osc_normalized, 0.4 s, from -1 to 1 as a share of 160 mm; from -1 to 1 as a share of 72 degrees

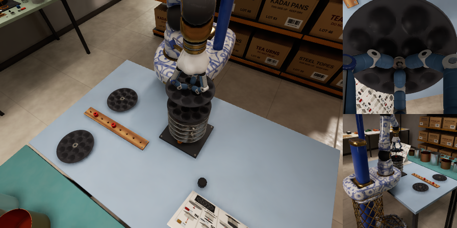R 345 208 1084, -1 0 -100, -65 76 0, 17, tips 0 -19 132, 15 8 133, -12 7 132. Base. Camera 721 378 1515, -48 -32 -82, -52 85 -3

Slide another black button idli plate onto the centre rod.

[-0.003, -0.001, -0.227, 0.000, 0.000, 0.000, 0.96, 0.000, 0.000, 0.000, 0.000, 0.000, 0.000, 0.000, 0.000, 0.000, 0.000, 0.000, 0.000]
